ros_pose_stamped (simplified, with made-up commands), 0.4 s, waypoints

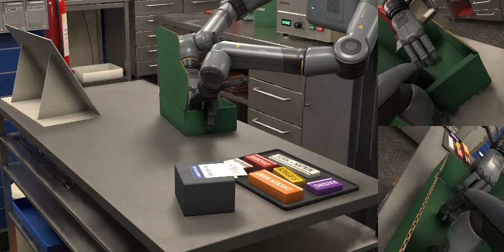R 541 -56 860, 10 1 -99, 7 100 1, 47, tips 16 18 123, 27 82 125, 6 80 125, -16 80 121. L 564 114 864, 0 0 -100, -2 100 0, 16, tips 17 -34 121, 25 -66 124, 6 -67 123, -14 -66 120. Base. Camera 1139 1726 1404, -29 -91 -30, -95 31 -1
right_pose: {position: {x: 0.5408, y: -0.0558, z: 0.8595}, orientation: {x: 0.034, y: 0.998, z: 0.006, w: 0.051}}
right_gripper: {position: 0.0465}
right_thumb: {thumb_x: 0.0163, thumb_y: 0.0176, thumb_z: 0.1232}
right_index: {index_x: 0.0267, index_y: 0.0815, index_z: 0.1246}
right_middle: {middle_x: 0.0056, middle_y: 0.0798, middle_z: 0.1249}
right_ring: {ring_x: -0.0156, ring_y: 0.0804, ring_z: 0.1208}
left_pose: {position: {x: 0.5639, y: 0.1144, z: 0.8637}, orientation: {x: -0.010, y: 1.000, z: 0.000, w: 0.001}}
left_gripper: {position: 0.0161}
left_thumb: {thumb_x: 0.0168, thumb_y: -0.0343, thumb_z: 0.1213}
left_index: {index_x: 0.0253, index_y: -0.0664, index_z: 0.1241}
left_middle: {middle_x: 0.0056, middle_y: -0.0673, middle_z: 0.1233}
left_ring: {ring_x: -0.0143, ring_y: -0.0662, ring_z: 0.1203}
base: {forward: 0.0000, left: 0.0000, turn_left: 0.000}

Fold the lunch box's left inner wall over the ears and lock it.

right_pose: {position: {x: 0.5401, y: -0.0590, z: 0.8584}, orientation: {x: 0.034, y: 0.998, z: 0.000, w: 0.048}}
right_gripper: {position: 0.0489}
right_thumb: {thumb_x: 0.0164, thumb_y: 0.0143, thumb_z: 0.1229}
right_index: {index_x: 0.0264, index_y: 0.0797, index_z: 0.1247}
right_middle: {middle_x: 0.0056, middle_y: 0.0797, middle_z: 0.1250}
right_ring: {ring_x: -0.0160, ring_y: 0.0806, ring_z: 0.1205}
left_pose: {position: {x: 0.5657, y: 0.1175, z: 0.8607}, orientation: {x: -0.011, y: 1.000, z: 0.003, w: 0.000}}
left_gripper: {position: 0.0003}
left_thumb: {thumb_x: 0.0188, thumb_y: -0.0472, thumb_z: 0.1174}
left_index: {index_x: 0.0243, index_y: -0.0513, index_z: 0.1201}
left_middle: {middle_x: 0.0056, middle_y: -0.0612, middle_z: 0.1223}
left_ring: {ring_x: -0.0145, ring_y: -0.0639, ring_z: 0.1197}
